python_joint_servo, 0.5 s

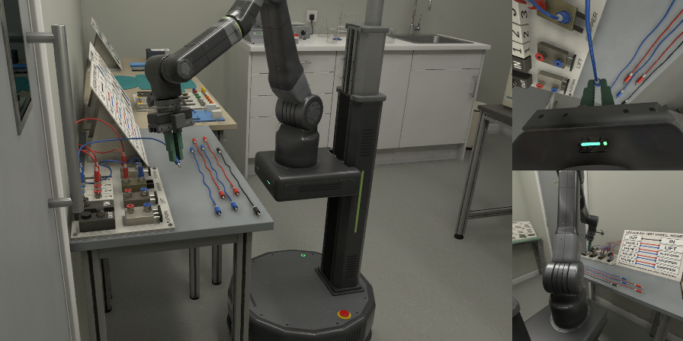R joints -32 34 81 12 65 88, 495 246 122, -10 16 -98, -88 -48 1, 11. Torso joints 364. Base. Camera 650 1490 590, -27 -89 -38, -96 28 4
arm.servo_j([-0.556, 0.588, 1.415, 0.212, 1.142, 1.534])
arm.gripper.move(0.011)
torso.move(0.364)
base.move(0.000, 0.000, 0.000)

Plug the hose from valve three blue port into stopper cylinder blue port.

arm.servo_j([-0.596, 0.554, 1.547, -0.465, 1.094, 1.812])
arm.gripper.move(0.000)
